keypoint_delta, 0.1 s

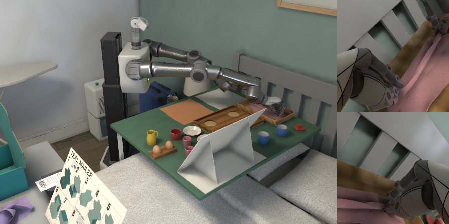R 656 948 1768, 39 92 6, 91 -40 12, 0, tips 18 47 134, 27 55 136, 4 52 135, -11 51 132. L 547 949 1921, 22 97 3, -97 22 -13, 0, tips 20 -54 130, 28 -62 136, 5 -59 135, -11 -54 132. Base. Camera 978, -1 47 88, 100 1 0

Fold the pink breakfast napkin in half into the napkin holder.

R500500499496502498497503498t505539477i491475487m502489494r500500500 L501501499495500498495501498t503475484i493524489m500511494 B500500500
